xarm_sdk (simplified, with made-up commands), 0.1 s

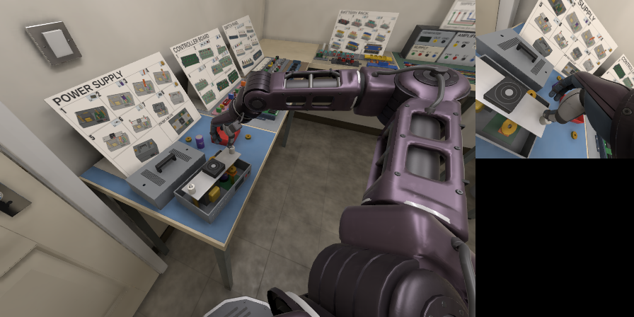R 491 -216 134, 0 1 -100, 91 41 0, 25, tips 12 20 105, 20 58 106, 6 58 105, -9 34 55, -18 32 50. Base. Head -31 46. Camera 120 -45 483, 60 -36 -72, -51 -86 0
arm.set_servo_cartesian([490.8, -216.2, 134.4, 179.7, -0.2, 113.9])
arm.set_gripper_position(269)
arm.move_thumb(12.3, 20.1, 104.8)
arm.move_index(19.7, 58.0, 105.6)
arm.move_middle(5.6, 58.3, 105.4)
arm.move_ring(-8.5, 33.9, 55.0)
arm.move_little(-17.9, 32.5, 50.0)
base.move(0.0, 0.0, 0.0)
head.move(-30.8, 45.7)

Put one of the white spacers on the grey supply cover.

arm.set_servo_cartesian([481.9, -236.5, 132.0, 180.0, -0.1, 114.0])
arm.move_thumb(12.4, 20.2, 104.8)
arm.move_index(19.8, 58.0, 105.6)
arm.move_ring(-8.9, 34.0, 55.6)
arm.move_little(-17.2, 32.5, 49.4)
